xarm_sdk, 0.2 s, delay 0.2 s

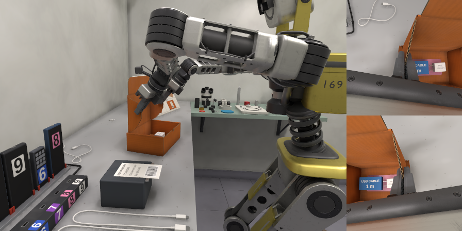R 523 -215 174, 61 8 -79, 13 -99 1, 3. L 534 20 172, 60 -14 -79, -23 -97 0, 3. Base. Camera 179 787 354, 27 -94 -23, -96 -28 2
right.set_servo_cartesian([523.2, -214.8, 173.5, 179.5, -38.1, 8.0])
right.set_gripper_position(20)
left.set_servo_cartesian([533.7, 19.8, 172.4, -179.8, -37.9, -13.3])
left.set_gripper_position(20)
base.move(0.0, 0.0, 0.0)

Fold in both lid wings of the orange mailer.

right.set_servo_cartesian([510.0, -201.8, 162.9, 180.6, -46.8, -6.1])
right.set_gripper_position(35)
left.set_servo_cartesian([519.3, 7.3, 161.8, -180.3, -46.8, 0.7])
left.set_gripper_position(35)
